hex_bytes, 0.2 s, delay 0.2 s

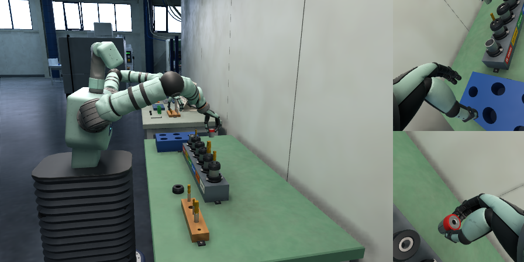R 80 359 1343, 0 100 -1, 94 0 34, 24, tips 13 19 104, 20 57 106, 5 54 105. L -132 329 1738, 0 100 0, -96 0 29, 64, tips 13 -1 104, 20 -77 105, 5 -78 106. Camera 576, 0 26 97, 100 -1 0

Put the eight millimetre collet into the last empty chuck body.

AB17DA7217F280B76CE208048227F480080080080080080080080080080080080033E800800800800800800800800800
